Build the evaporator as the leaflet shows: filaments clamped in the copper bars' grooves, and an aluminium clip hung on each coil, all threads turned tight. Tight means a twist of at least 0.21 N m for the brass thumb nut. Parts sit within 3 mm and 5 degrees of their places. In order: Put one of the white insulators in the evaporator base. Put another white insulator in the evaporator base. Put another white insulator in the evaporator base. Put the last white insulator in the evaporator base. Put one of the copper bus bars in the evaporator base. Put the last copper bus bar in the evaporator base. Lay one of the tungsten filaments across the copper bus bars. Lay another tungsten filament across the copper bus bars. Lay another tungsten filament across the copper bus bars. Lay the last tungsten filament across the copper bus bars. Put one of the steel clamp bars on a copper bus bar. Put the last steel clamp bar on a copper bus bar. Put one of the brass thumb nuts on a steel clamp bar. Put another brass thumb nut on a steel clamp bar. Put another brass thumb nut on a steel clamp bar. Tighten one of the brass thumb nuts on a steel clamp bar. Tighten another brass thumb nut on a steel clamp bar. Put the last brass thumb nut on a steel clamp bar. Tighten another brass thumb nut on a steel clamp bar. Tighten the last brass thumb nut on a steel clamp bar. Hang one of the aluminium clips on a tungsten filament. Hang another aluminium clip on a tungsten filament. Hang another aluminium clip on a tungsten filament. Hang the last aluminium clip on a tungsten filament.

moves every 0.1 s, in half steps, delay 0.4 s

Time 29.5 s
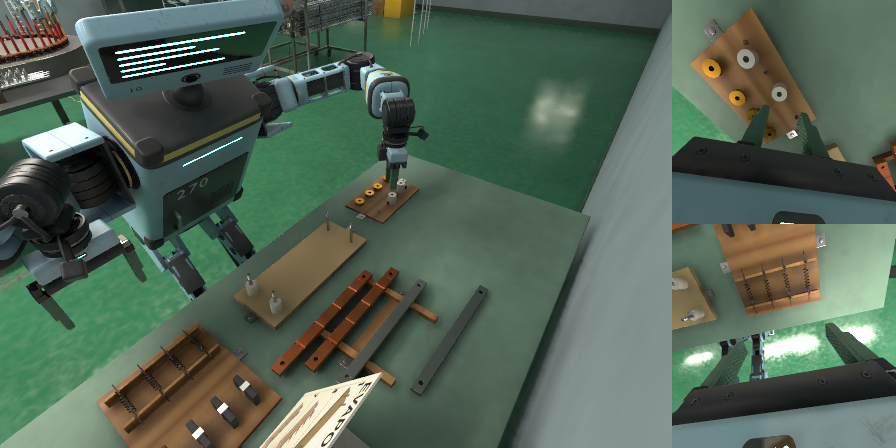C541 R403622341500600500438500421110e333597327 L541654470499600501512501401040e518594543

hold
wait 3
L500516500
L498532500
L498542500
L498540500
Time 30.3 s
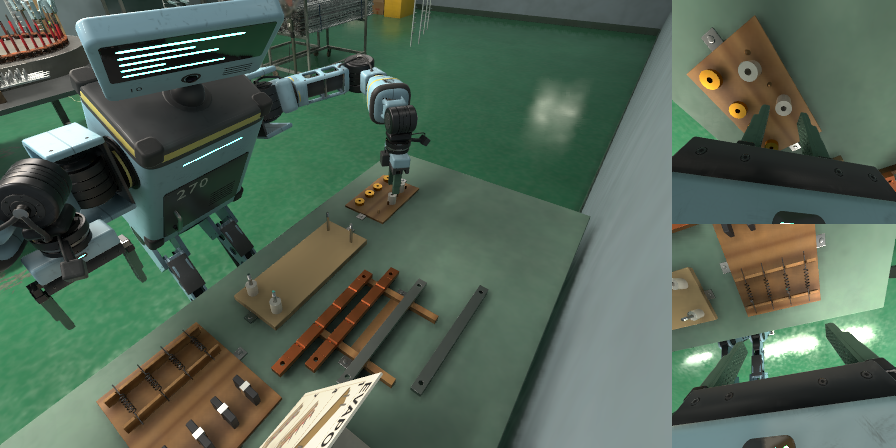C541 R403622341500600500438500421110e333597327 L542657471500600501512501401040e518595544

L500534500
L500524500
L500514500
hold
hold
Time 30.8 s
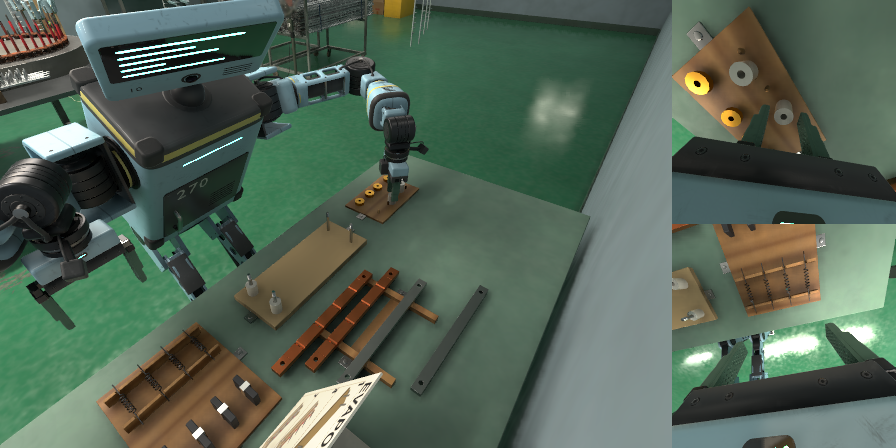C541 R403622341500600500438500421110e333597327 L541666471500600501512501401040e518598543

L500498500500500500481
hold
L500500500
hold
hold
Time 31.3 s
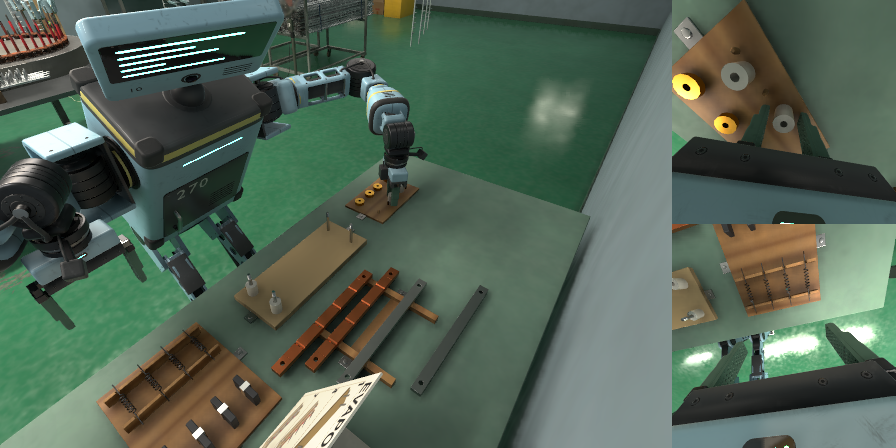C541 R403622341500600500438500421110e333597327 L542669471500600501512501401040e518598543

hold
L500484500
L500466500
L500446500e497482505
Re498496500 L500434500e496478503
L497418494e498476498
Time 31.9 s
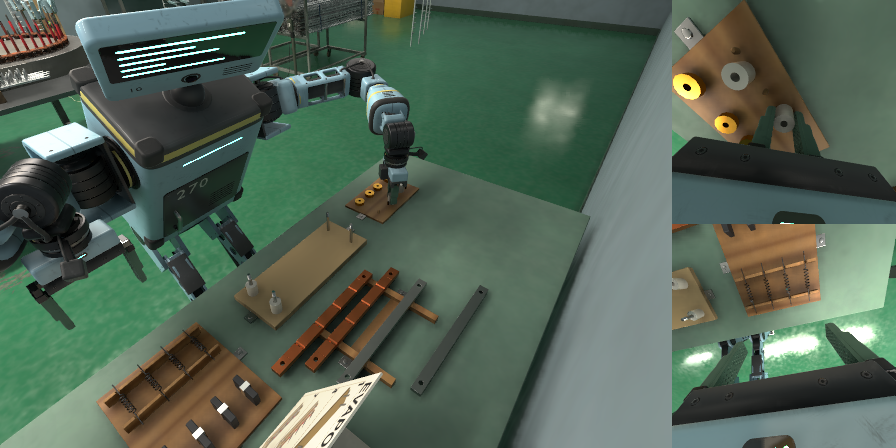C541 R403622341500600500438500421110e333597327 L541668471500600501512501401025e518598543

L490412488e502474489
L474426462
L460450438
L449476422
L446496417
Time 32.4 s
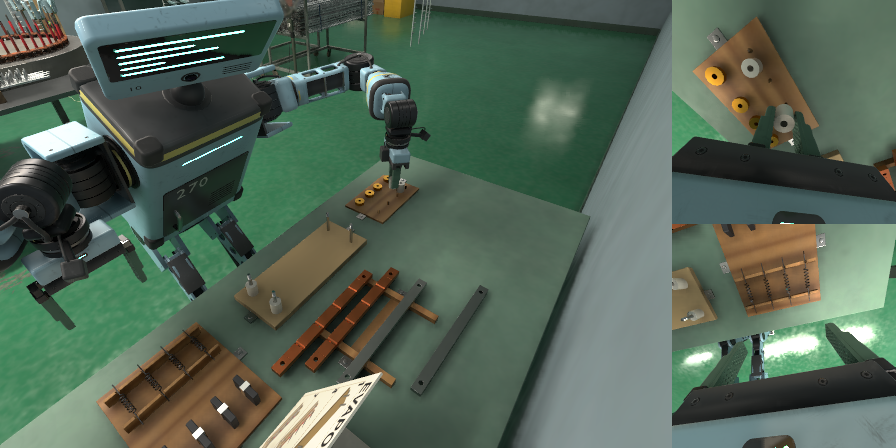C541 R403622341500600500438500421110e333597327 L541648469500600501512501401025e518592543

L444504417e522476425
L444502417
L443502415
L443504415
L447506423
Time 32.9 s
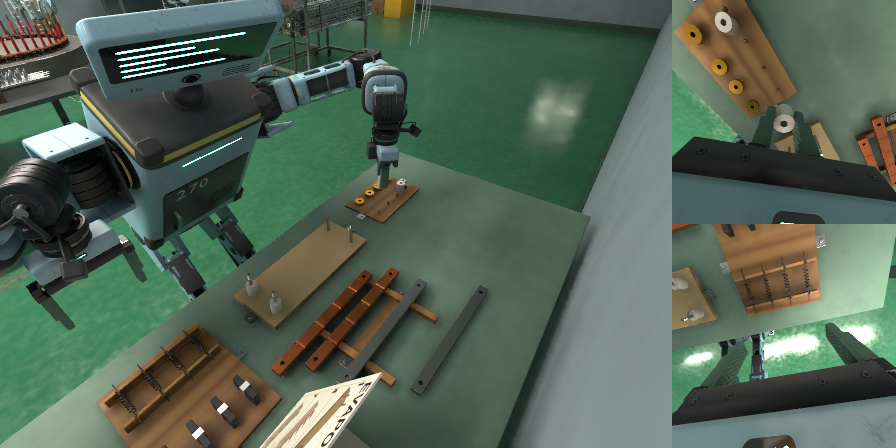C541 R403622341500600500438500421110e333597327 L529642452500600501512501401025e523587530

L454506431e502486424
L468516451
L480524471
L491522487
hold
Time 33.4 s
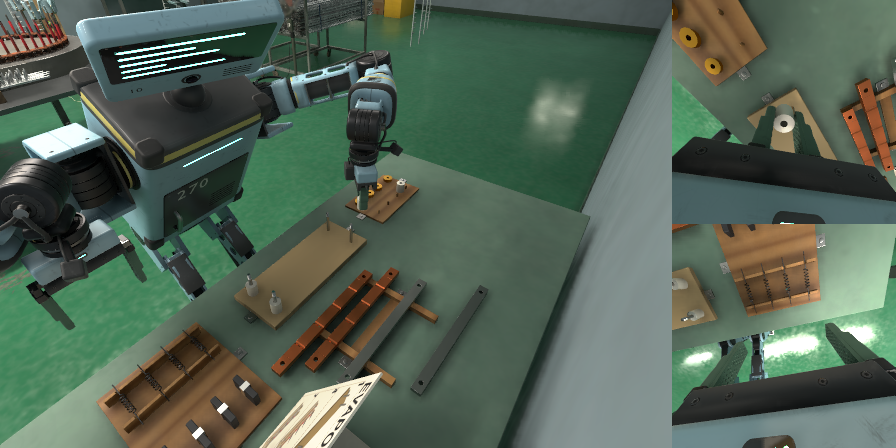C541 R403622341500600500438500421110e333597327 L513643428500600501512501401025e527582504

hold
L500500500
hold
hold
hold
L492510500
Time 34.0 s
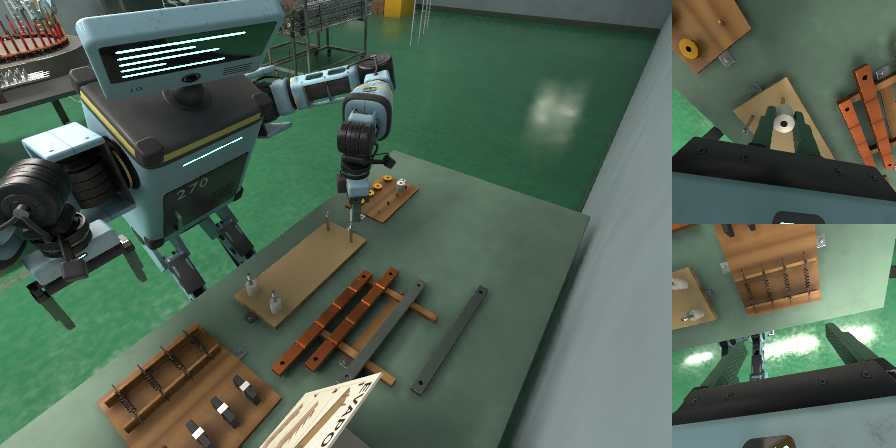C541 R403622341500600500438500421110e333597327 L511647424500600501512501401025e527583499

L484522499
L487530498
L496530499
L500524500
L500516500
hold
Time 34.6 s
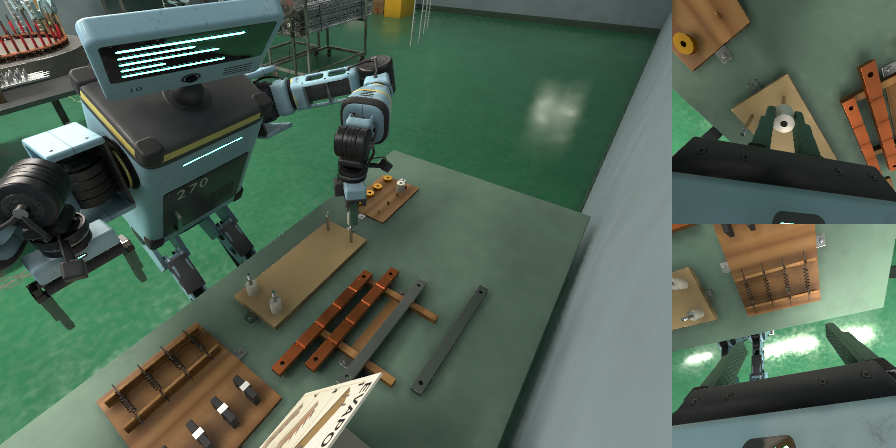C541 R403622341500600500438500421110e333597327 L508651424500600501512501401025e527585498

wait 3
L500502500
hold
L500504500
L500506502
hold
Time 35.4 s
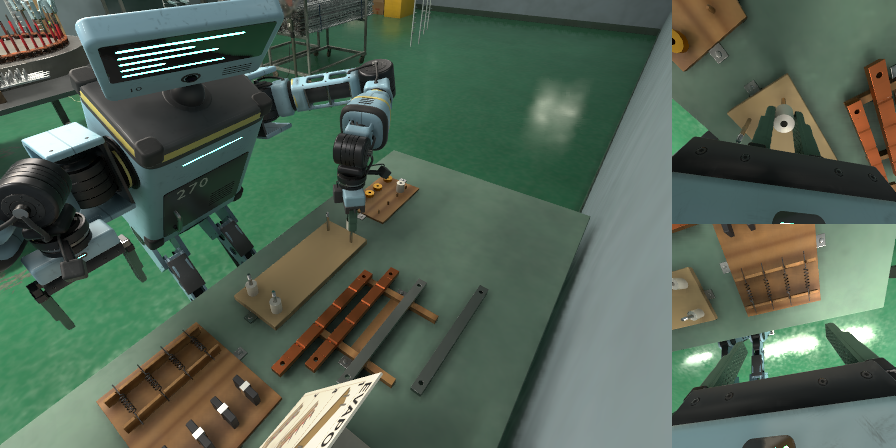C541 R403622341500600500438500421110e333597327 L508654424500600501512500401025e528587497

hold
L500504500
L500500500
hold
L500502502
L500504502500500498500
L498506502
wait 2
L502498500
L502492498
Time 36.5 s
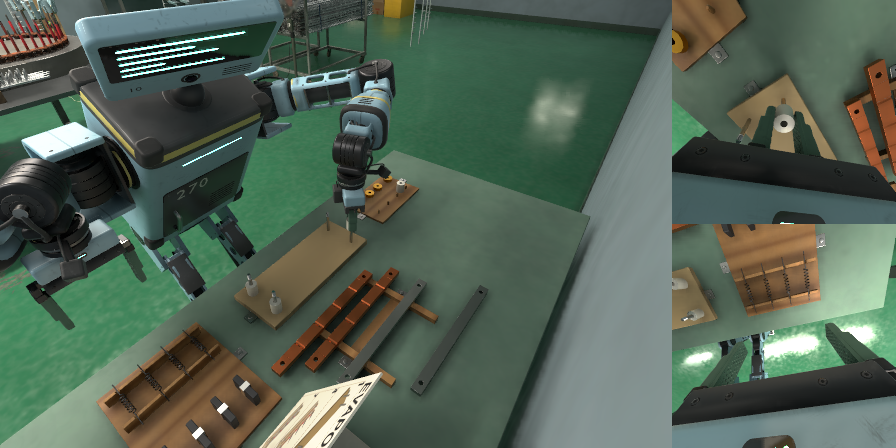C541 R403622341500600500438500421110e333597327 L508654424501600500512500401025e528587498

L500494498
L500500498
L500504498
L500504500
hold
